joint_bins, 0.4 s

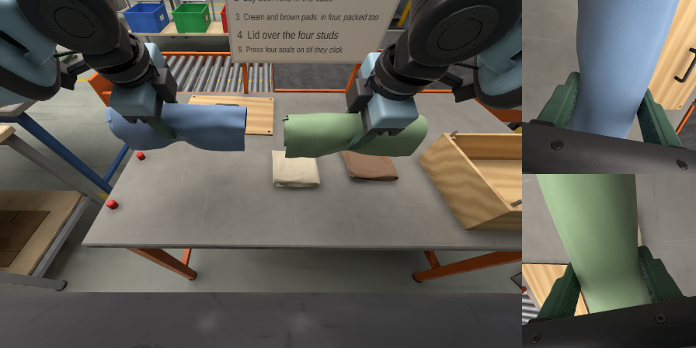R joints 133 45 -85 119 88 -93 -15, 488 -180 240, 33 -1 -94, -94 1 -33, 57. L joints 129 44 -81 114 85 -95 -20, 514 182 244, 35 0 -94, 94 -1 35, 56. Torso joints 386. Base. Head 0 53. Camera 196 0 481, 60 0 -80, 0 -100 0

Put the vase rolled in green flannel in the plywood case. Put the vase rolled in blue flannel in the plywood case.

128 127 128 127 128 128 129 118 128 129 128 128 128 128 127 118 128 130 88 128 128 128
